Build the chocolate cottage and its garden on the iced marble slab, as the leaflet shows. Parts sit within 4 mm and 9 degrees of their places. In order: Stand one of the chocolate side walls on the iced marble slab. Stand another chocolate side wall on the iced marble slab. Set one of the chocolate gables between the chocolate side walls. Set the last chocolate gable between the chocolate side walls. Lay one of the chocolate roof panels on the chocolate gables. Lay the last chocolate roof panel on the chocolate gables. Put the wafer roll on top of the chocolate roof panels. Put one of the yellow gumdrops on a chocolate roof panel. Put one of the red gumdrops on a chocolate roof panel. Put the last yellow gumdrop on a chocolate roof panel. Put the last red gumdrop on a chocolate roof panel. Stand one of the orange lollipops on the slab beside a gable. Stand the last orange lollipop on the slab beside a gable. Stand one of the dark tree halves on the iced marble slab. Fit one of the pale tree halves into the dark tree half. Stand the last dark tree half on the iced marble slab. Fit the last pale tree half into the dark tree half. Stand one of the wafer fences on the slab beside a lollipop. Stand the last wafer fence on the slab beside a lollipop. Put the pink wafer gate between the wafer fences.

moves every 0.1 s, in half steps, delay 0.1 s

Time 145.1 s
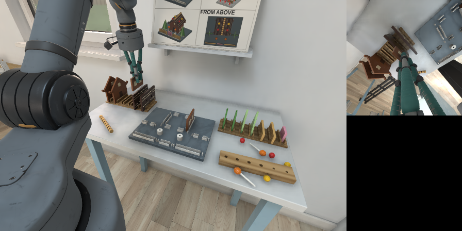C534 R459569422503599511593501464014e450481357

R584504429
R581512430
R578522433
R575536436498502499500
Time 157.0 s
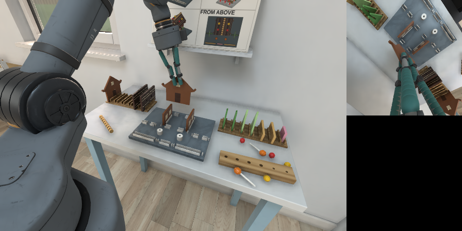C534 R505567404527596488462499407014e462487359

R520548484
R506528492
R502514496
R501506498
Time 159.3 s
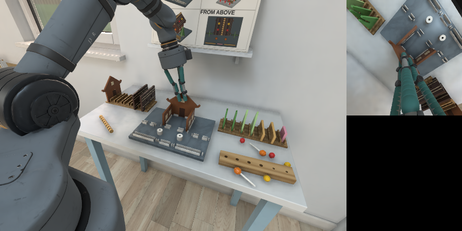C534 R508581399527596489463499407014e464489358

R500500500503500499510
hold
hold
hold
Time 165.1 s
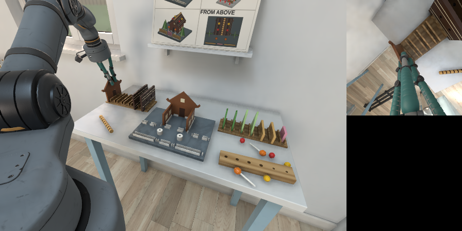C534 R418583447510596527594500465016e423501370

hold
R500498500500500500495
R500498500500500500504
hold
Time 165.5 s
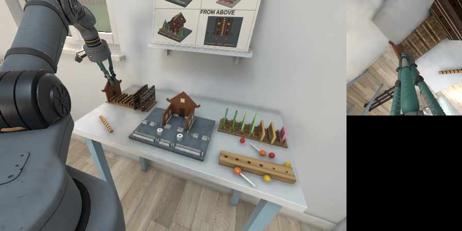C534 R418583447510596527594500465014e423501370

hold
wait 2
R498486499
R499470497
R502456494500504500500
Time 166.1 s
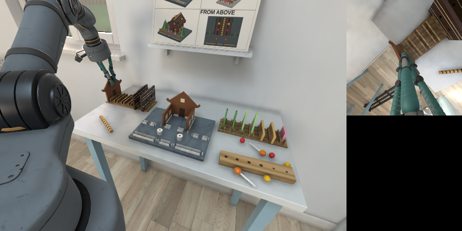C534 R418582447510596527594500465014e423501370

R505446489500510500500
R509434473500520500500
R518426453498530499500
R531430437498534499500
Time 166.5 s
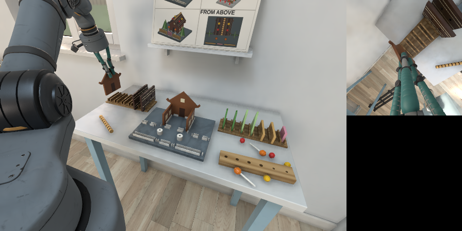C534 R419570444512596526590501457014e423495367

R544442427498536499500
R552458422498538499500
R556472417498538499500
R559486416498538499500
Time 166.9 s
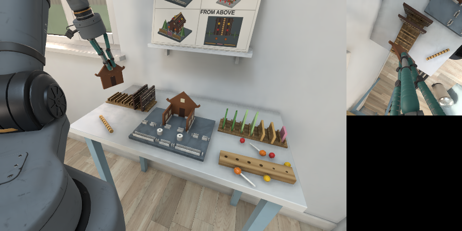C534 R427557429518596523576501435014e425482355

R562494415498538499500e509466443
R564498414496538498500
R566500415496536498500
R570502421498536499500
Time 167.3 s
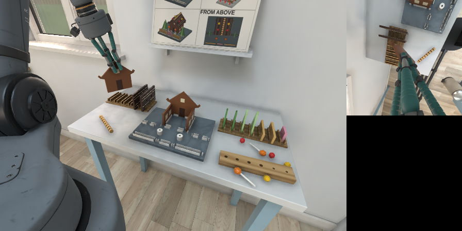C534 R441555411524596517555501416014e428473341

R573504424498538499500
R575504425496538498500
R579502427496538498500
R581502432498538499500
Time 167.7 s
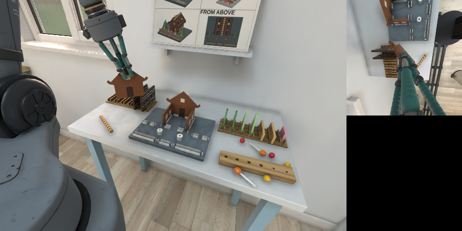C534 R458555393528596508526500404014e434468329

R583504437498538499500
R588506441498538499500
R589510448498536499500
R588524457498536499500
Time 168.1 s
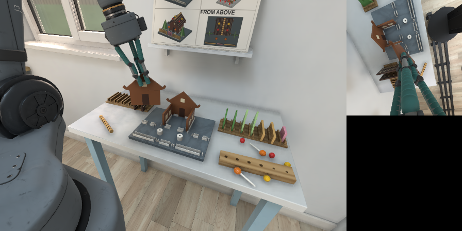C534 R475556381529596501502500400014e438467326

R584538466500536500500
R573558481500536500500
R559570494500534500500
R540566504501524498500
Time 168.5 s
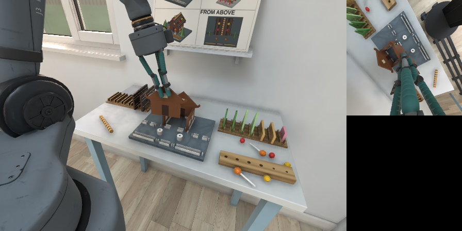C534 R493564373527596492474499403014e448469331

R523552507501512498500
R508530506
R500514504
R498506504
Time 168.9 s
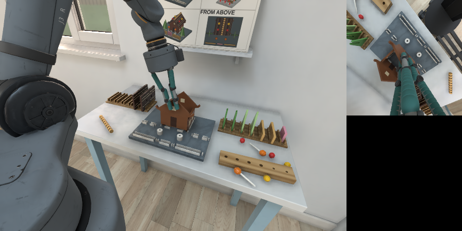C534 R499576374527596488462499407014e455473340

R499504502
hold
hold
hold
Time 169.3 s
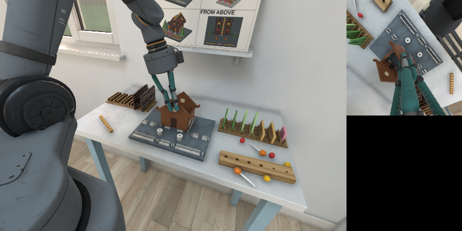C534 R499577375527596489463499407014e455474340

R500502504
R502506510502500501500
R503508508
R501508503
R500510500
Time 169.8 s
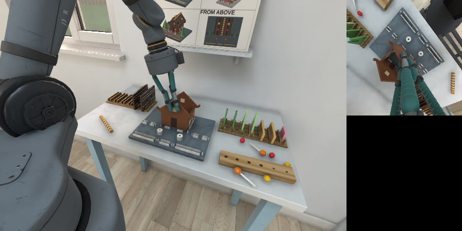C534 R499578376526596489463500407014e456474341

R500512500
R500510500
R500506500
R500504500
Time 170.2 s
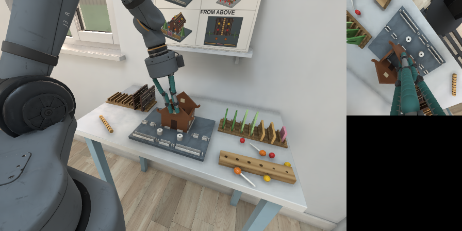C534 R499581376526596489463500407014e456475342

hold
hold
R500504500500500500514
R500504500500500500510
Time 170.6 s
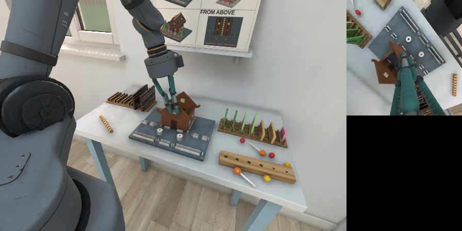C534 R499581376527596489463500407014e456475343

hold
hold
hold
hold
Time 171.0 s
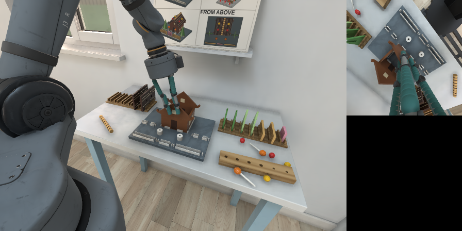C534 R499582376527596489463500407024e456476343

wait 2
R497486501500500500504
R493472501
R488460504
R487452505
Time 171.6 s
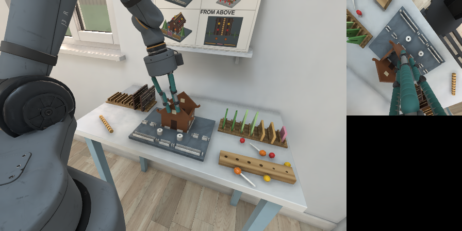C534 R499578376527596489463500407028e455474341

R487450505499496502500
R487452505499490502500
R488450508498478504500
R485444515498470504500
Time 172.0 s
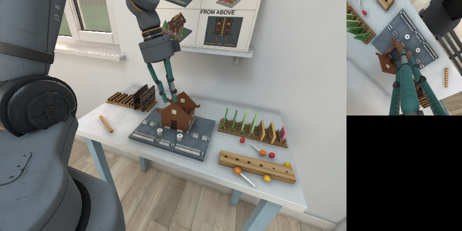C534 R496568378527596491466500406028e452471337

R481444525498466506500
R477450534496464505500
R473460543496464505500
R470468550498464504500
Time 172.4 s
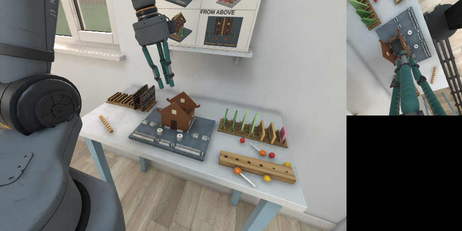C534 R491556383525597496491498400028e450469333

R469478554498464504500
R468486556498462506500
R469494559498464506500
R468500560498464506500
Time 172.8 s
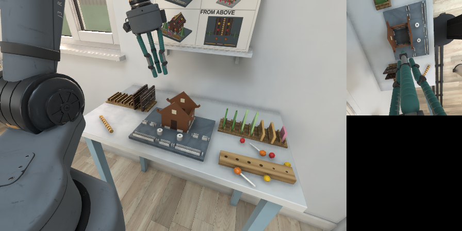C534 R484550394523597501520496402028e450470338

R468504560500464504500
R469510559500464504500
R470516557500464504500
R472522557500464504500
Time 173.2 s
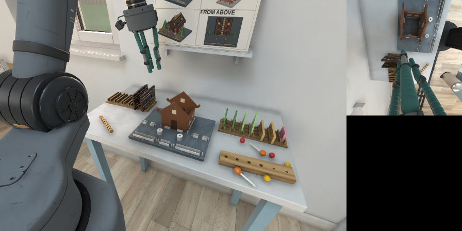C534 R477551407519598505546495411028e451474346

R473532554500462504500
R475540548500462506500
R480546542500464506500
R485554537500464504500
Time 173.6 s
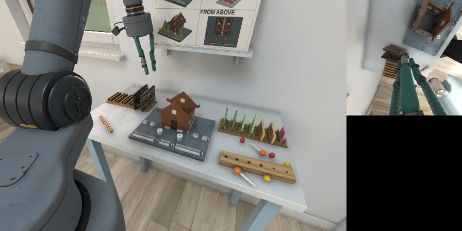C534 R471558419513599507569496428028e452480355

R488560530500464504500
R491560522500464504500
R496560516500466504500
R498558510500468504500
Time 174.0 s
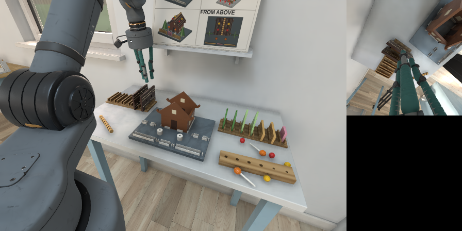C534 R468570425507599509586498450028e454485361

R500548506500480504500
R500534504499492502500
R502516501
R500506500
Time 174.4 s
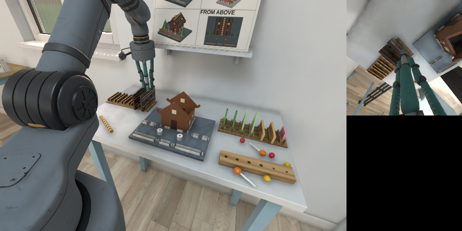C534 R468581427504600508594500465028e457489365

R500500500502500501500
hold
hold
hold
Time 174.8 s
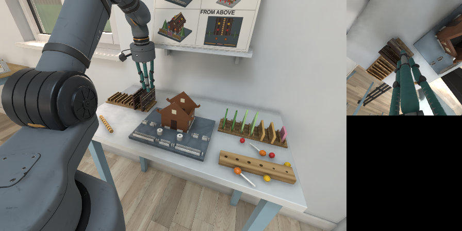C534 R468582427503600509594500465028e457489365

R500506500
R500512500
R501520503
R501524503
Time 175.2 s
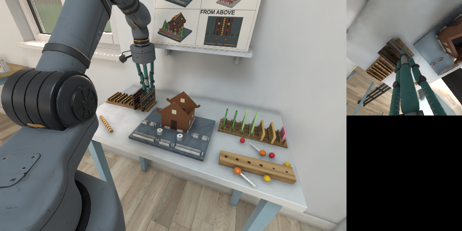C534 R468584427503600509594500465028e457490366

R501524503e493510506
R502520501
R499510502
hold
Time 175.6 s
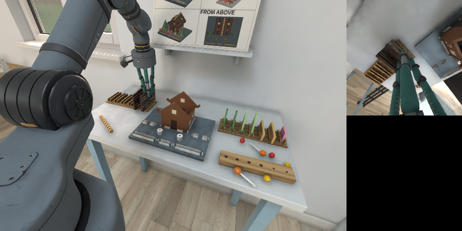C534 R468588428503600509594500465028e456492367

hold
R500500500
R500500500500498500483
hold
hold
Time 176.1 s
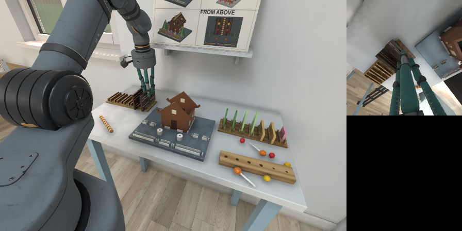C534 R468588428503600509594500465028e456492367

hold
hold
hold
R500500500500500500494
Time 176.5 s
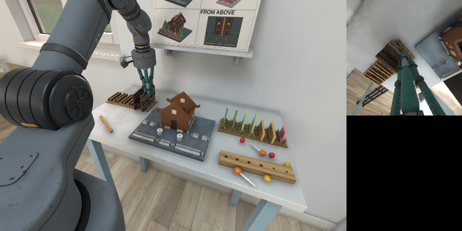C534 R468588428503600509594500465016e456492367

hold
hold
hold
hold
R500488500
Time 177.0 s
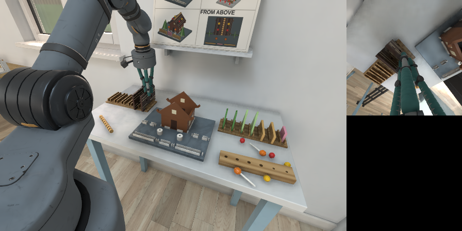C534 R468588428503600509594500465016e456492367

R501472498
R499456497501500503500
R501444492503500508500
R510436476507502518500
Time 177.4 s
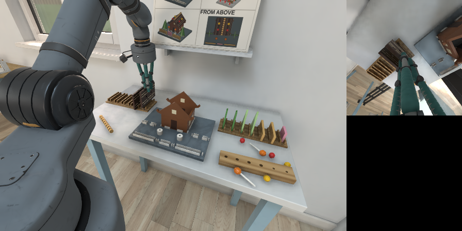C534 R468581427502599510594502465016e456490365

R522430459511502526500
R538432445513500531500
R550440438511500535500
R559450438511502535500
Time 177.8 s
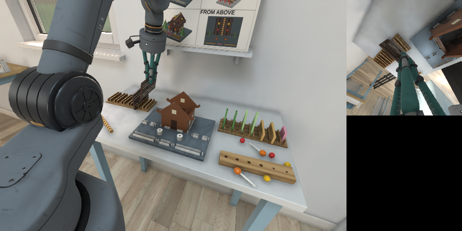C534 R475565416479596520590527466016e469477350

R564458436511502535500
R565466432511500535500
R568474431511500535500
R570488432511500535500
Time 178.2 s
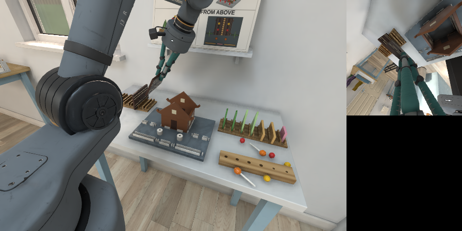C534 R487558404459587528581549468016e481474341

R568506435512500533500
R557534446512502533500
R541558459513502531500
R523562477510502524500
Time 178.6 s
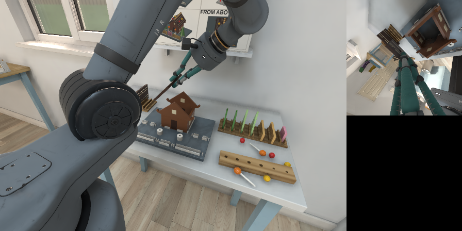C534 R501562391439570536566571474016e503479334

R508550490504500512500
R502530496500500504500
R500514500
R500508500
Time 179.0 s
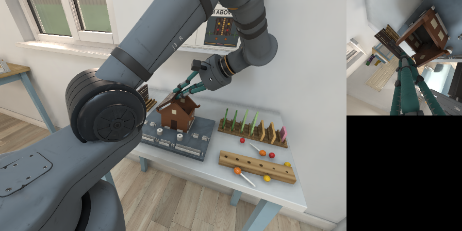C534 R503571389432563538559577476016e515487335

R500504500
R500502500
hold
hold
R500506500
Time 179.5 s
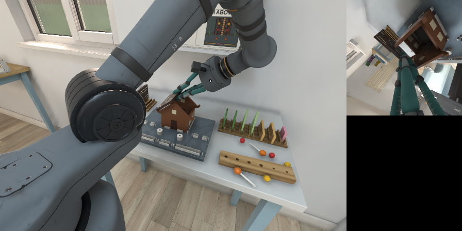C534 R503572389433563538559577476016e515488335

R500512500
R498512499
R498510499
R497506501
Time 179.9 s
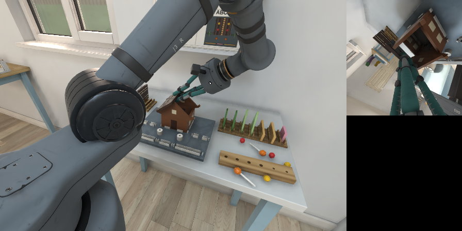C534 R503574389433563538559577476016e516489336

R499504502
R500502500
hold
hold
R500502500498498499515
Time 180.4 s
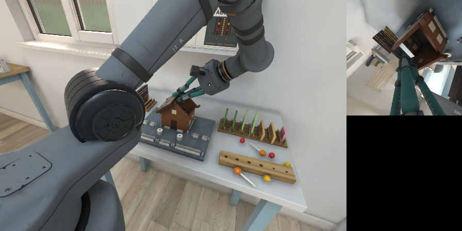C534 R502575389433563538559577476016e516489336

R500502500498498499510
R500502500500500500500
hold
hold
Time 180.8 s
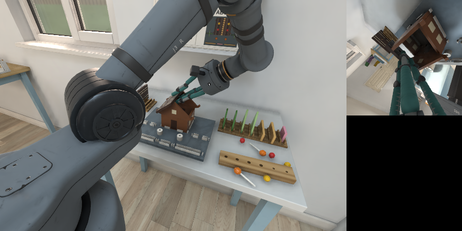C534 R502576389433564538559577476026e516489336

R500500500
hold
hold
R509492495500500500503
R517482490
